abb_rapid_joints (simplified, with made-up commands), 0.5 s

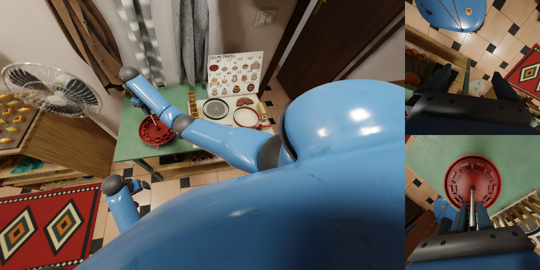R joints -21 52 58 0 -110 158, 658 2 236, 0 0 -100, 68 -74 0, 23. L joints 1 -17 127 0 -110 -1, 319 220 73, 0 0 -100, 0 100 0, 94. Torso joints 678. Base. Head -28 61. Camera 88 -31 826, 43 -23 -87, -47 -88 0
T_ROB_R: MoveAbsJ [-20.7,51.6,58.4,0.0,-110.0,158.1], v10, fine, tool0;
T_ROB_R: g_MoveTo 23.1;
T_ROB_L: MoveAbsJ [1.0,-17.3,127.0,0.1,-109.6,-1.1], v10, fine, tool0;
T_ROB_L: g_MoveTo 94.0;
Set_torso [678.0];
Set_base [0.0,0.0,0.0];
Set_head [-28.3,60.7];

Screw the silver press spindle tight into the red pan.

T_ROB_R: MoveAbsJ [-20.8,51.4,58.7,-0.5,-110.0,97.9], v10, fine, tool0;
